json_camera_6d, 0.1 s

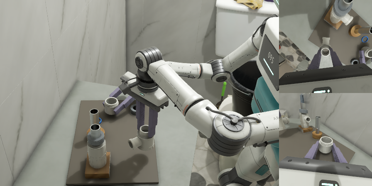R -109 55 1298, -67 64 -37, -71 -42 56, 54. L 21 117 1077, -2 81 58, -72 -41 56, 37. Base. Camera 852, 2 -81 -58
{"right": {"position": [-0.109, 0.055, 1.298], "rotation": [-0.204, -0.646, -0.736, -0.711, -0.419, 0.565], "gripper": 0.054}, "left": {"position": [0.021, 0.117, 1.077], "rotation": [-0.696, 0.406, -0.592, -0.718, -0.414, 0.560], "gripper": 0.037}, "base": [0.000, 0.000, 0.000]}

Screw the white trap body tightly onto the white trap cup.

{"right": {"position": [-0.075, 0.070, 1.271], "rotation": [-0.201, -0.649, -0.734, -0.714, -0.416, 0.563], "gripper": 0.044}, "left": {"position": [0.020, 0.082, 1.086], "rotation": [-0.621, 0.447, -0.644, -0.784, -0.372, 0.498], "gripper": 0.028}, "base": [0.000, 0.000, 0.000]}
